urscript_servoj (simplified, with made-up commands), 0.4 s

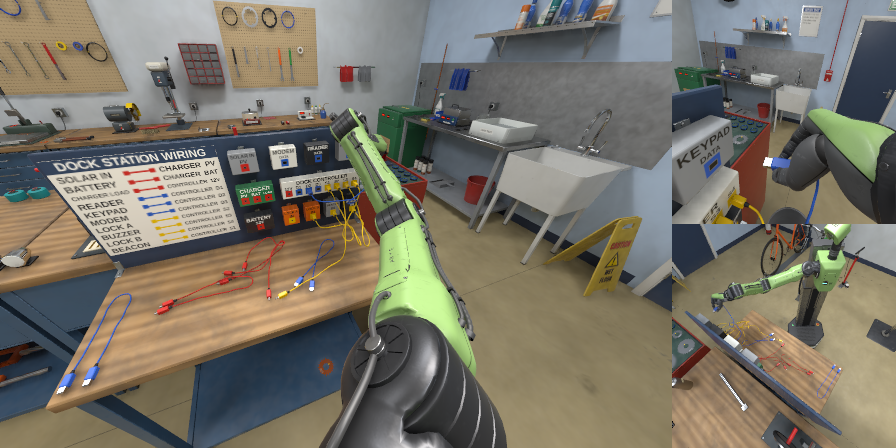R joints 47 71 68 -98 86, 380 -790 337, 28 -43 -86, -60 -78 20, 4, tips 16 33 124, 16 58 126, 7 45 62, -10 43 55. Torso joints 715. Base. Head -60 36. Camera 94 -76 607, 41 -70 -58, -86 -50 0
servoj([0.8183, 1.2337, 1.1848, -1.7121, 1.5088])
rq_move(245)
set_thumb([0.016, 0.033, 0.124])
set_index([0.016, 0.058, 0.126])
set_middle([0.007, 0.045, 0.062])
set_ring([-0.010, 0.043, 0.055])
set_torso([0.715])
set_base([0.000, 0.000, 0.0000])
set_head([-1.0439, 0.6200])

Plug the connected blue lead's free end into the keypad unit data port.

servoj([0.8175, 1.2345, 1.1848, -1.7127, 1.5104])
rq_move(255)
set_thumb([0.017, 0.051, 0.118])
set_index([0.019, 0.039, 0.118])
